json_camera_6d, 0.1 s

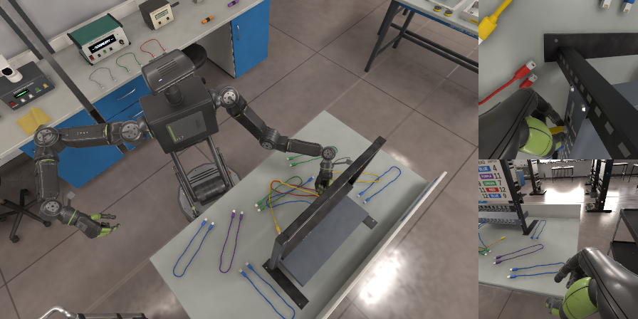R -503 251 1084, 56 4 83, 59 68 -43, 14, tips 15 26 124, 15 67 125, 7 43 74, -10 40 66, -21 39 60. L 419 192 1277, -14 87 -47, -6 -48 -88, 0, tips 11 -37 124, 16 -58 126, 7 -45 63, -10 -44 56, -22 -42 50. Base. Camera 1322, -6 -49 -87
{"right": {"position": [-0.503, 0.251, 1.084], "rotation": [0.584, -0.728, -0.360, 0.592, 0.685, -0.426], "gripper": 0.014, "thumb": [0.015, 0.026, 0.124], "index": [0.015, 0.067, 0.125], "middle": [0.007, 0.043, 0.074], "ring": [-0.010, 0.040, 0.066], "little": [-0.021, 0.039, 0.060]}, "left": {"position": [0.419, 0.192, 1.277], "rotation": [0.988, 0.099, -0.116, -0.055, -0.480, -0.875], "gripper": 0.000, "thumb": [0.011, -0.037, 0.124], "index": [0.016, -0.058, 0.126], "middle": [0.007, -0.045, 0.063], "ring": [-0.010, -0.044, 0.056], "little": [-0.022, -0.042, 0.050]}, "base": [0.000, 0.000, 0.000]}

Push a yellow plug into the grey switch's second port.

{"right": {"position": [-0.503, 0.251, 1.083], "rotation": [0.585, -0.727, -0.360, 0.592, 0.686, -0.424], "gripper": 0.014, "thumb": [0.015, 0.026, 0.124], "index": [0.015, 0.068, 0.125], "middle": [0.007, 0.043, 0.074], "ring": [-0.010, 0.040, 0.066], "little": [-0.021, 0.039, 0.059]}, "left": {"position": [0.420, 0.194, 1.275], "rotation": [0.989, 0.085, -0.120, -0.064, -0.485, -0.872], "gripper": 0.000, "thumb": [0.017, -0.053, 0.118], "index": [0.019, -0.039, 0.119], "middle": [0.006, -0.045, 0.064], "ring": [-0.011, -0.043, 0.056], "little": [-0.021, -0.042, 0.051]}, "base": [0.000, 0.000, 0.000]}
